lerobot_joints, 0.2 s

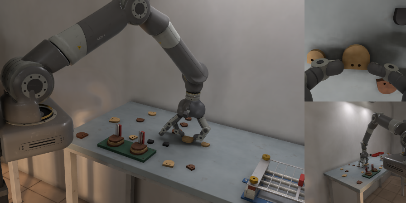R joints -3 54 -2 81 -12 51 -135, 700 25 19, 0 0 -100, -53 85 0, 39, tips 0 -31 159, 30 114 166, 0 31 161, -30 115 165. Torso joints 792. Base. Camera -145 -922 638, 53 77 -35, 83 -55 5
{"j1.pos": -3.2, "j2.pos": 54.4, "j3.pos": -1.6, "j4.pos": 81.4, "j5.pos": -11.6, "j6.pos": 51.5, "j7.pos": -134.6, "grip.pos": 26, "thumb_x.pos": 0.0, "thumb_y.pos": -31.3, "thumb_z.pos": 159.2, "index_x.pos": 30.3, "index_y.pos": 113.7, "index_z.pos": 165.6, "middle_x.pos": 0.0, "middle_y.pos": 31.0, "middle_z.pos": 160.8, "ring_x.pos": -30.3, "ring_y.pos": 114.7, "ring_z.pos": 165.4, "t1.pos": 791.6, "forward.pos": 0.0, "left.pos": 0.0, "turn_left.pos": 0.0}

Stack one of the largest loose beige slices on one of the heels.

{"j1.pos": -4.0, "j2.pos": 48.2, "j3.pos": -1.5, "j4.pos": 86.6, "j5.pos": -12.2, "j6.pos": 52.6, "j7.pos": -133.8, "grip.pos": 16, "thumb_x.pos": 0.0, "thumb_y.pos": -23.9, "thumb_z.pos": 156.3, "index_x.pos": 30.3, "index_y.pos": 108.1, "index_z.pos": 169.1, "middle_x.pos": 0.0, "middle_y.pos": 19.5, "middle_z.pos": 156.3, "ring_x.pos": -30.3, "ring_y.pos": 113.4, "ring_z.pos": 166.3, "t1.pos": 791.8, "forward.pos": 0.0, "left.pos": 0.0, "turn_left.pos": 0.0}
